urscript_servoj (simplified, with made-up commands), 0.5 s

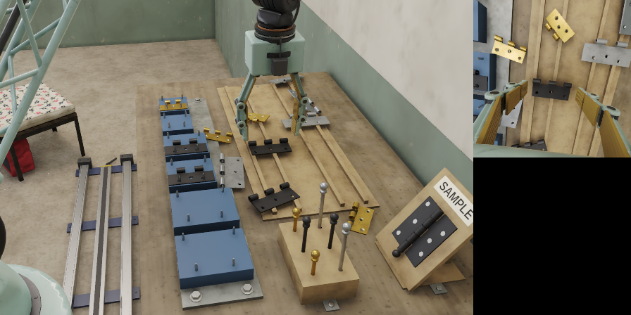R joints 50 36 106 0 38 -50, 506 -570 61, 0 0 -100, 0 -100 0, 116. Torso joints 82. Base. Camera -481 -301 659, 82 -15 -56, -18 -98 1
servoj([0.8741, 0.6279, 1.8550, -0.0028, 0.6547, -0.8768])
rq_move(87)
set_torso([0.082])
set_base([0.000, 0.000, 0.0000])

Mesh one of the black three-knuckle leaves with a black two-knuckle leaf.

servoj([0.8732, 0.6601, 1.8689, -0.0036, 0.6099, -0.8752])
rq_move(122)
